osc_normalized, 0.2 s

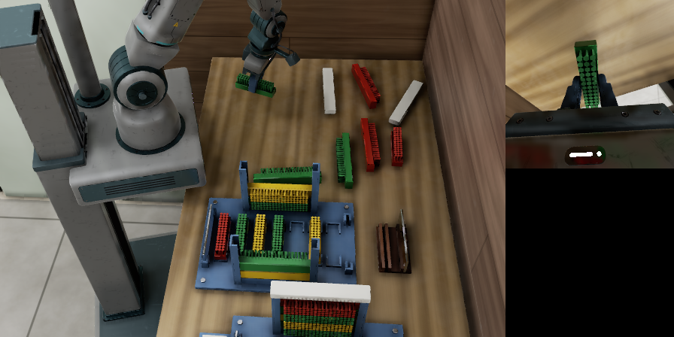R 343 181 892, -16 12 -98, -58 -81 0, 24. Base. Camera 166 -1020 1928, 8 65 -75, 98 -18 -4

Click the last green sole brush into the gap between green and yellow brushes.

[0.063, -0.273, 0.097, 0.004, -0.001, -0.185, 1.00, 0.000, 0.000, 0.000]
